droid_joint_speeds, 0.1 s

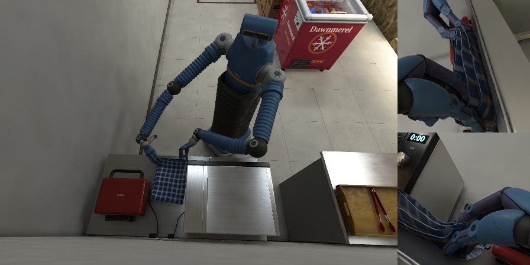R joints 67 9 -79 31 -6 66 87, 922 80 929, -11 85 -51, 27 52 81, 5, tips 16 27 144, 25 47 144, 6 47 143, -11 42 138. L joints 89 33 -124 108 -4 -87 61, 787 205 936, 60 68 -42, -80 53 -28, 8, tips 11 -12 144, 21 -38 138, 5 -32 137, -10 -35 58. Torso joints 462. Camera 1007 640 2267, -30 -37 -88, -77 64 0

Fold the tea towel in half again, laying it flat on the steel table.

[0.00, -0.01, 0.00, -0.04, 0.00, 0.03, 0.00, 1.00, 0.000, 0.000, 0.000, 0.000, 0.000, 0.000, 0.000, 0.000, 0.000, 0.000, 0.000, 0.000, 0.00, 0.00, 0.00, 0.00, 0.00, 0.00, 0.00, 1.00, 0.000, 0.000, 0.000, 0.000, 0.000, 0.000, 0.000, 0.000, 0.000, 0.000, 0.000, 0.000, 0.000]
